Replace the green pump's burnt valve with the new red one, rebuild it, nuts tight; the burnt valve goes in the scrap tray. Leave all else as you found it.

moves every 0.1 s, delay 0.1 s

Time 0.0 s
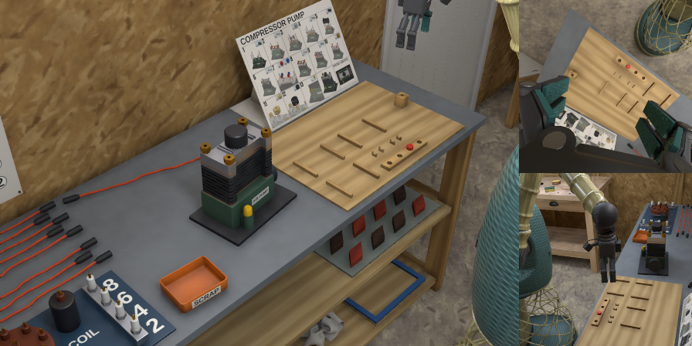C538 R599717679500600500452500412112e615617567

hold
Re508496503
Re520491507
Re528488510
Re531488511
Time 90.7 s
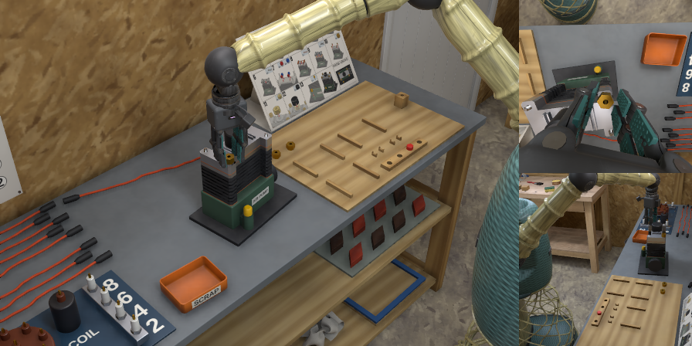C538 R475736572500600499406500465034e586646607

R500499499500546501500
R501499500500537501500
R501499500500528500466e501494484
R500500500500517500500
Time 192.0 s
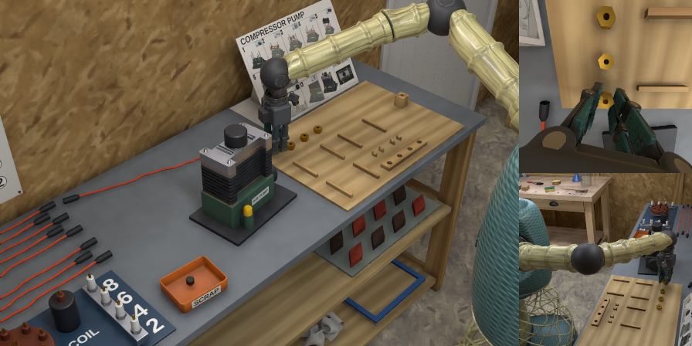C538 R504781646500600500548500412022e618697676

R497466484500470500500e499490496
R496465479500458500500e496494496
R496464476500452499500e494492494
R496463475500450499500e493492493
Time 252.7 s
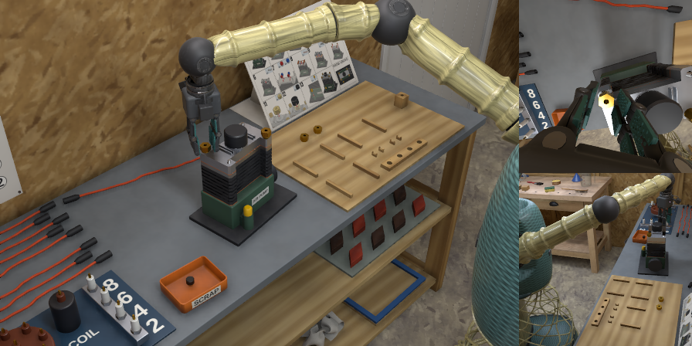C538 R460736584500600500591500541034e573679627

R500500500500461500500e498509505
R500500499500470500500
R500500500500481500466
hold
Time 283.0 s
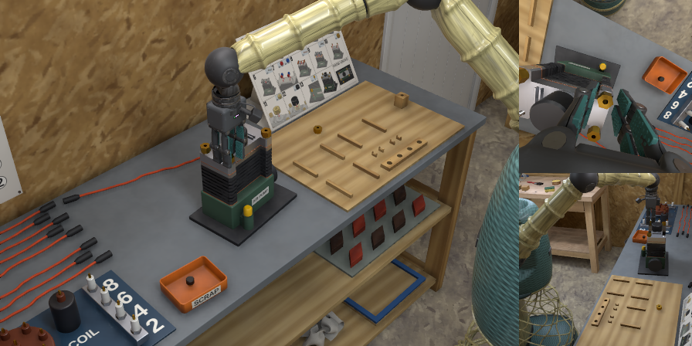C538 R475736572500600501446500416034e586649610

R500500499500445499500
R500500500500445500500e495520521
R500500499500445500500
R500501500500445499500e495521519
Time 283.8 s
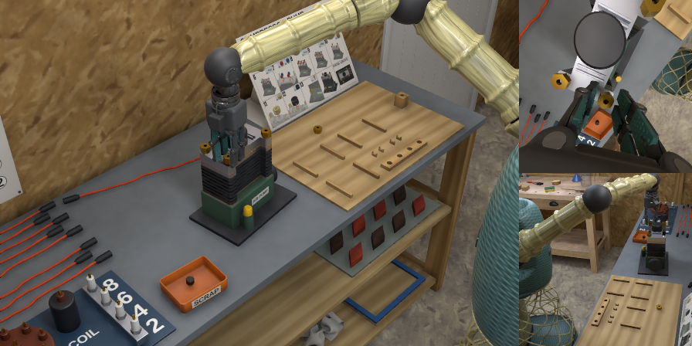C538 R475736572500600501590500457034e582666628

R500500500500447499500e495518511
R500500499500449500500
R500500499500452500500e496516508
R500500500500458500500
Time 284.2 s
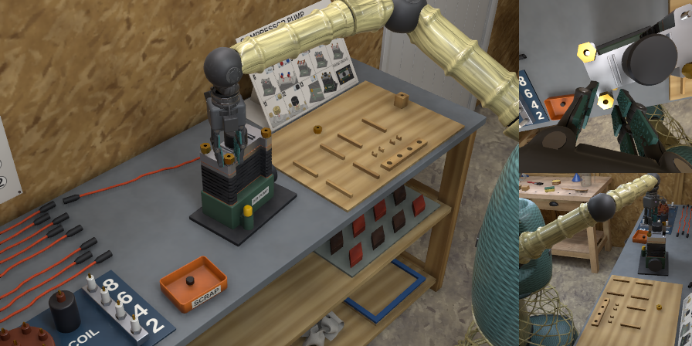C538 R475736572500600500594500535034e580673632

R500501500500467500500
R500500500500478500466e498507503
R500500500500490500500
R500500500
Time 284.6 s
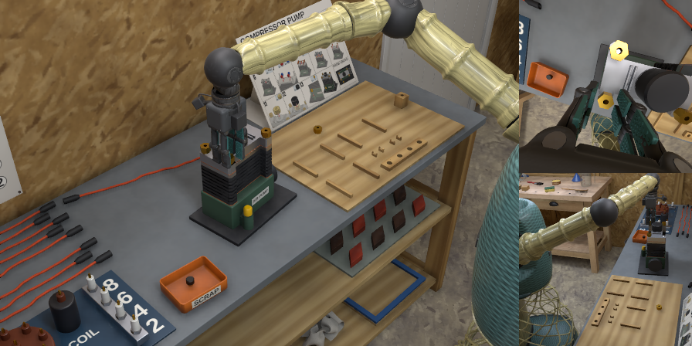C538 R475736572500600500565500576032e578678635

R500500499500500500500
R500500499500506500500
R500500499500520500500
R500500500500534500500e502491496
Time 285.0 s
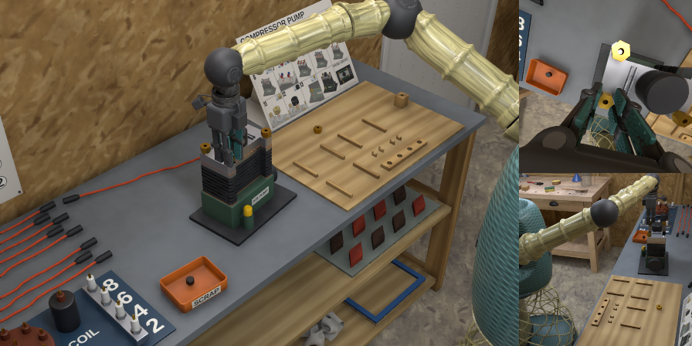C538 R475736572500600500565500576022e579678635

R500500500500544500500
R500500500500550500500e504485492
R500499499501552500500
R500499499501552500500e504483489
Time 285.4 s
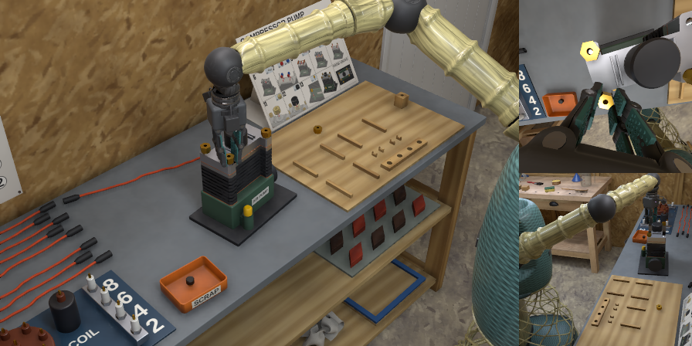C538 R475736572500600499597500522022e580673632

R500499499501552500500
R500499499501554500500e504482486
R500499499501555500500
R499499499501554500500e504481484
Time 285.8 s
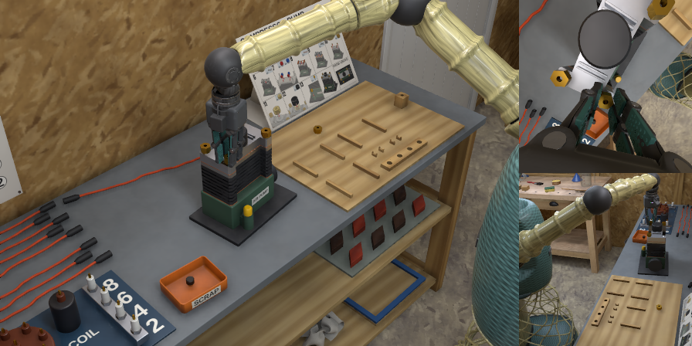C538 R475737572500600500583500445022e582665627

R500499499501554500500
R500499499500554500500
R500499499501555501500e505480480
R500499499501556500500
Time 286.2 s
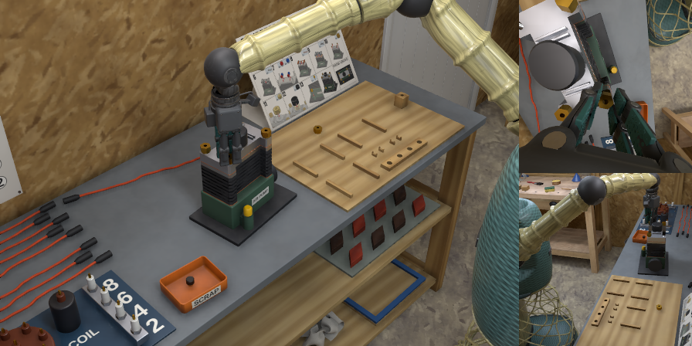C538 R475737572500600500516500401022e584656619

R499499499500557500500
R499499499501558500500e504481473
R499498499501557500500
R499498499501557500500e504482469
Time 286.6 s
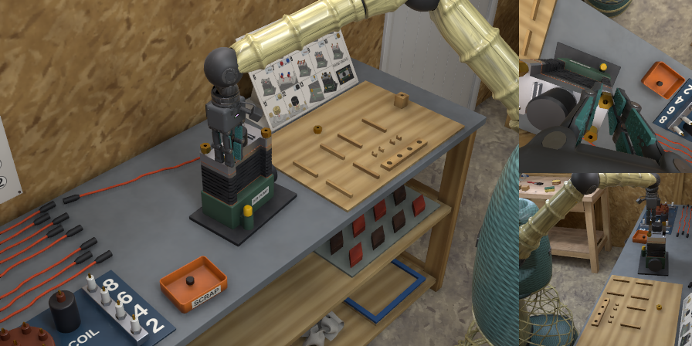C538 R475737572500600500435500424022e585648609

R499498499501557501500
R499498499501557501500e503484465
R499498499501557500500
R499498499501557500500e502488462
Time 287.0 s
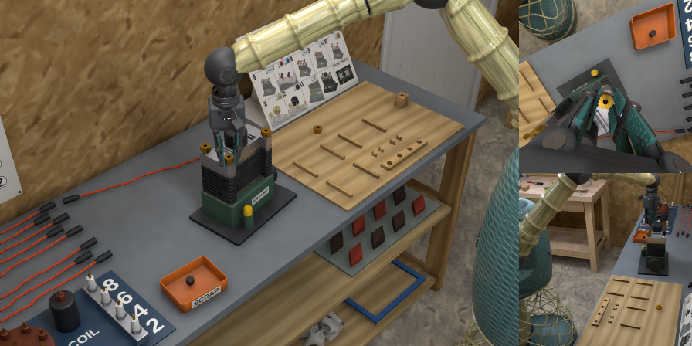C538 R475737572500600499400500501022e587641595

R499498498501554500500
R499498498501549500500
R499497499501539500500e501495472
R499497499501529501512
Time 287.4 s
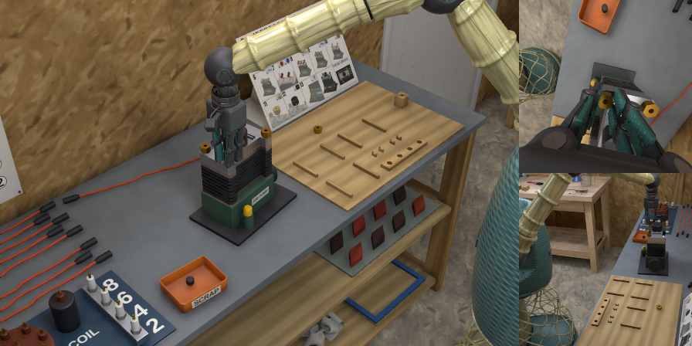C538 R475737572500600499433501574022e587637579

R499497499500518501500
hold
R500500499501501500500
hold
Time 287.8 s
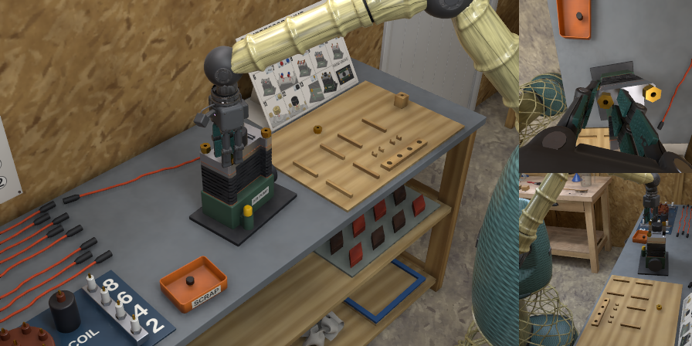C538 R475736572500600499457500590034e587636573

hold
hold
hold
R500500500500485500500
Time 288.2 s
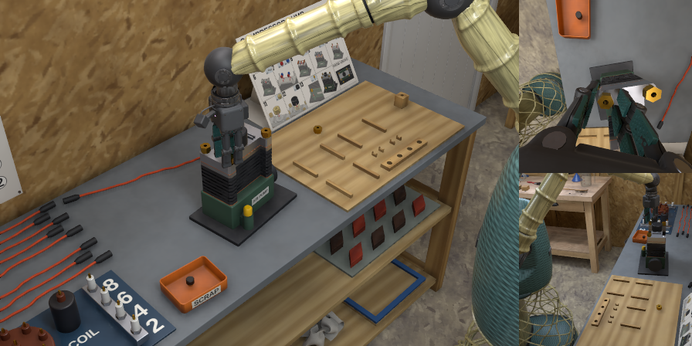C538 R475737572500600500457500590034e587636573

R500500500500469500500e500503524
R500500501499458499500
R500501501499450499500
R500500500500446500500e500509538
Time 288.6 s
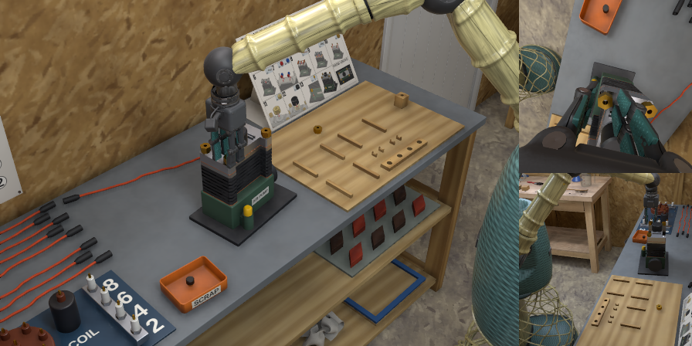C538 R475736572500600500419500558034e587637581

R501500500500445500500
R500500501500445500500
R500501500500445500500e497515534
R500500499500445499500
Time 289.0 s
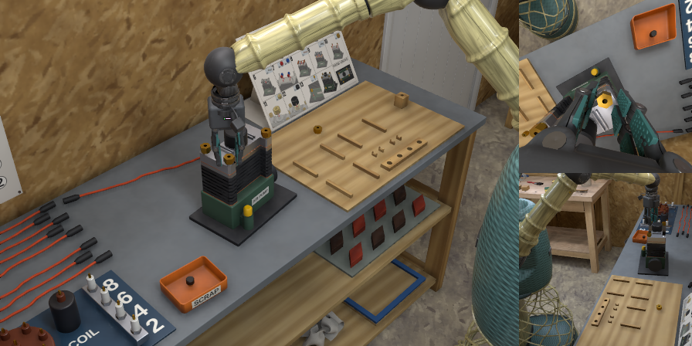C538 R475736572500600501402500478034e587641596

R500500500499446499500e496518531
R500500500499446500500
R500500500500445500500e496519527
R501500500500445500500
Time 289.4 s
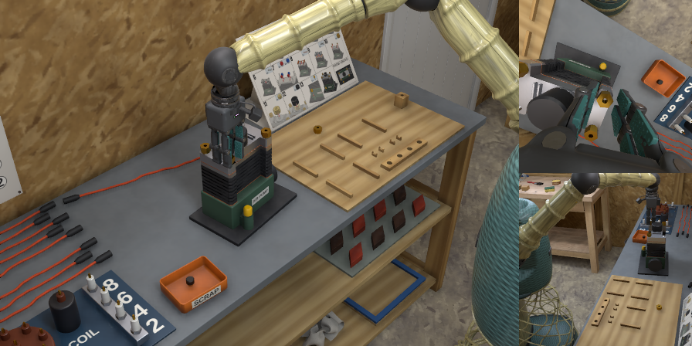C538 R475736572500600500451500413034e586649610

R500501500500445499500e495520523
R500500500500445499500
R500500499500446500500e495520520
R500500499500446500500
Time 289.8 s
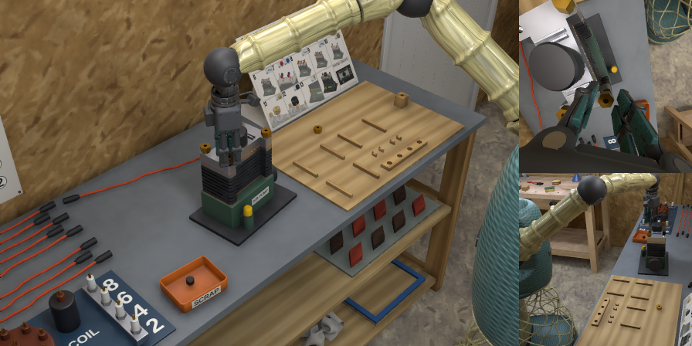C538 R475736572500600500532500405034e583657620

R500501500500445499500e495521516
R500501500500446499500
R500500500499447500500e496519514
R501499499499448500500
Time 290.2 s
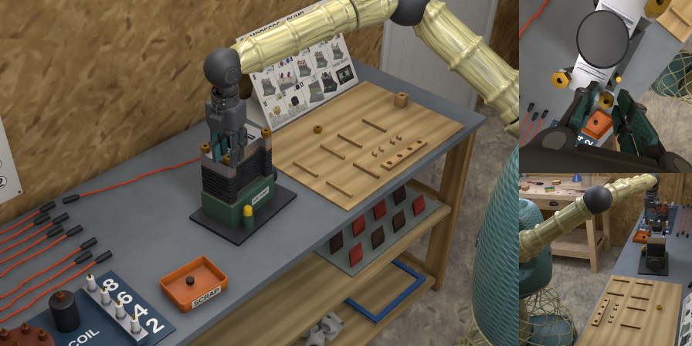C538 R475736572500600500592500460034e581666627

R501500500500448500500e496518512
R500501500500448500500
R500501500500448499500e495518509
R500500499500451500500
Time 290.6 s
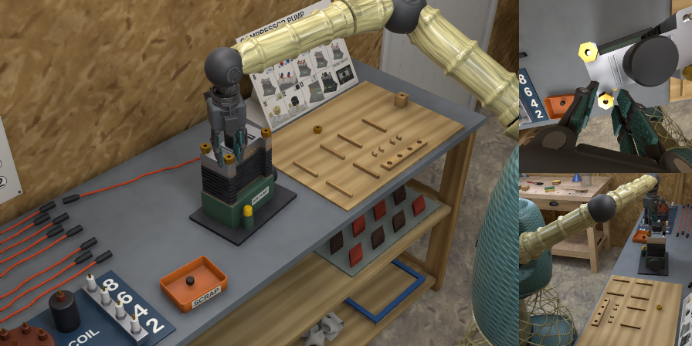C538 R475736572500600500593500538034e580674632

R500500499500455500500e496514506
R500500500500463500500
R500501500500473500466
R500500500500484500500
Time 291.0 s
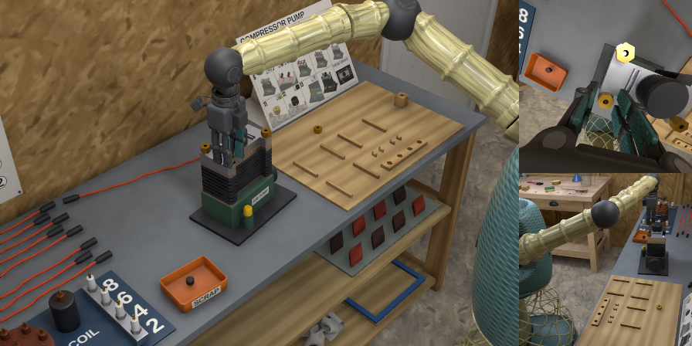C538 R475736572500600500553500585034e578680635

hold
R500499499500499500500
hold
R500499499500511500500e500500500
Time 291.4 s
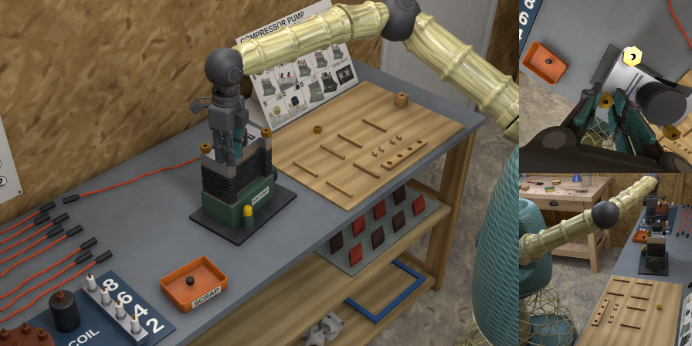C538 R475736572500600500545500590022e578680636

R500499499500525500500
R500499499500538500500e502490495
R500499499500547500500
R500499499500551500500e504484492
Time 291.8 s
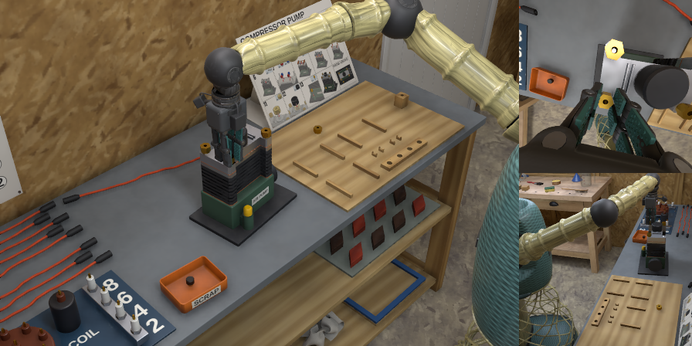C538 R475736572500600500578500562022e579678635

R500499499501552500500
R500499499501552500500e504483490
R500499499501552500500
R500499499500553500500e504482488
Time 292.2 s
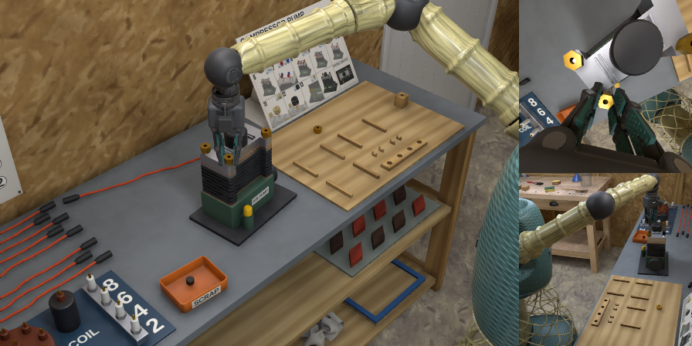C538 R475736572500600500599500488022e580671631

R500499499501554500500
R499499499501554500500e504482485
R499499499501555501500
R499499499501555501500e505480483
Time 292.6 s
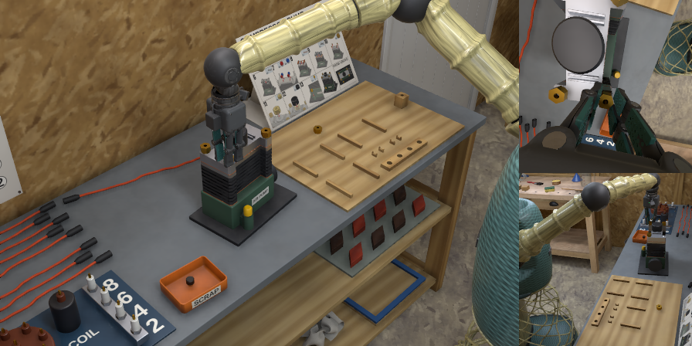C538 R475737572500600500558500419022e582663625

R499499499501555500500
R499499499501555500500e505480479
R499499499501555501500
R499499499501554501500e505481476
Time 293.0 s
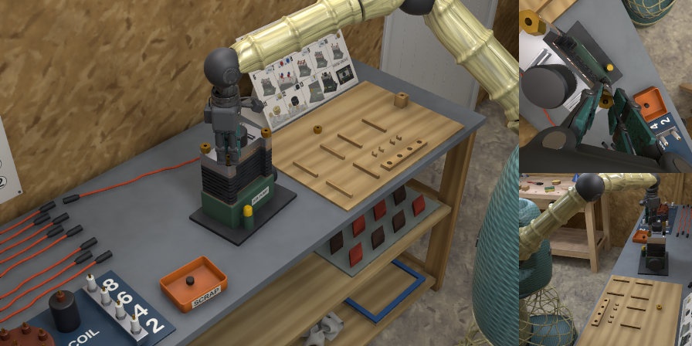C538 R475737572501600500478500402022e584655617

R499498499501554500500
R499498499501555500500e504481472
R499498499501555500500
R499498499501555500500e503483468
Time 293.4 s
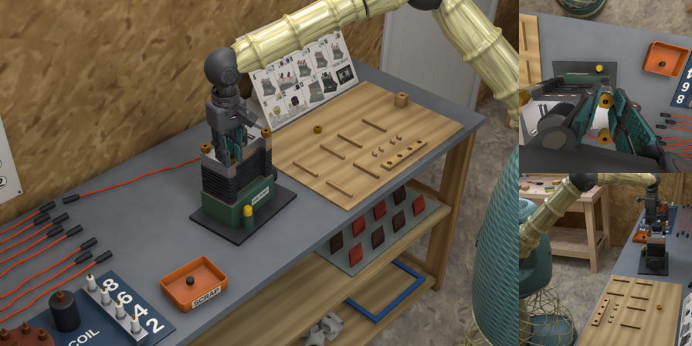C538 R475737572500600499413500451022e586647606

R499498499501555500500
R499498499501555500500e503486465
R499498499501555500500
R499498499501552500500e502489464
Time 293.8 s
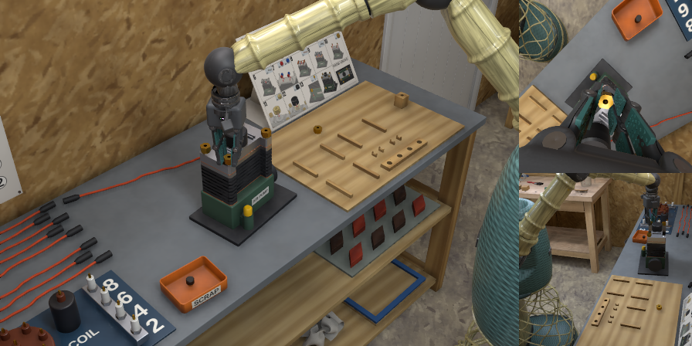C538 R475737572500600499405501532022e587640593

R499498498501547500500
R499497498501540500500e501494471
R499497498501530500500
R499497499501519501512
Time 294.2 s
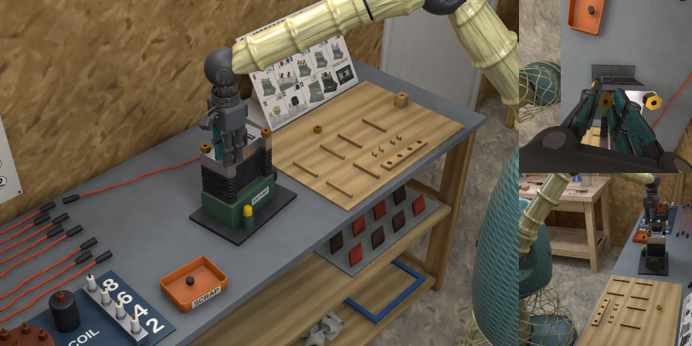C538 R475737572501600499446501584022e587636579

R499497499501509501500
hold
hold
hold
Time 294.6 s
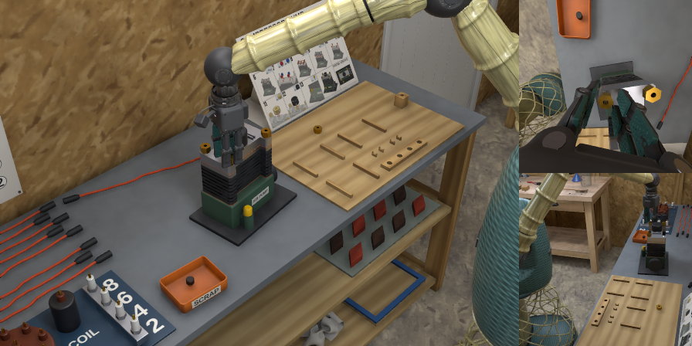C538 R475736572500600500457500590034e587636574

hold
hold
hold
R500500500500486500500
R501500500500470500500e500504523
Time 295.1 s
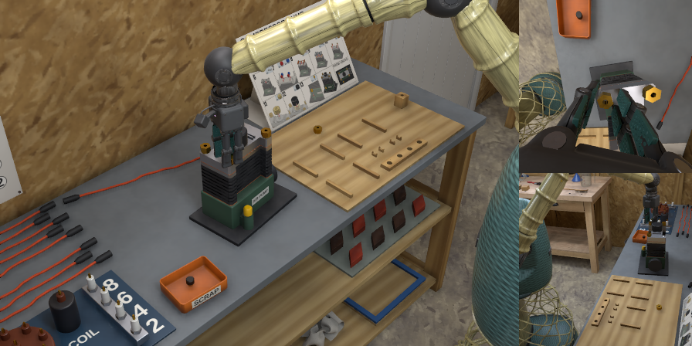C538 R475736572500600500456500590034e588636574

R501500500500457499500
R500501500500450499500e498508536
R499500499499447500500
R500500500499446500500
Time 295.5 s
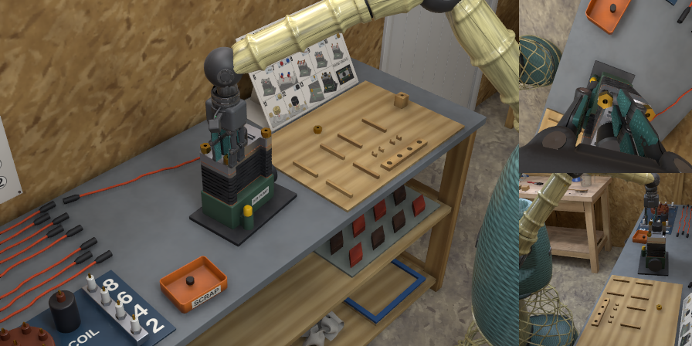C538 R475736572500600501413500549034e587638586

R501500501500446500500e498514534
R500500500500446500500
R500501500500446499500e496517531
R500500500500446499500
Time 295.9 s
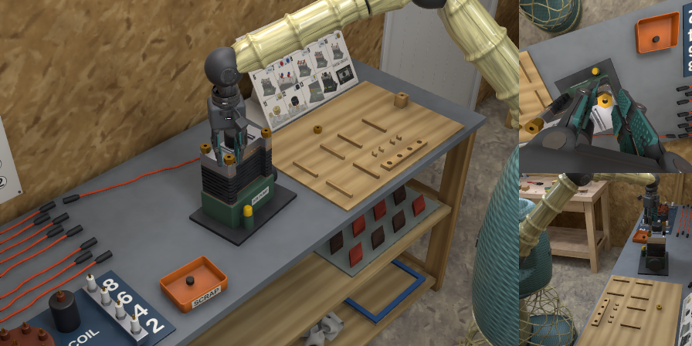C538 R475736572500600500405500469034e587643601

R500500499500446500500e496518527
R500500499500446500500
R500500500500446499500e496520525
R500500500500446499500
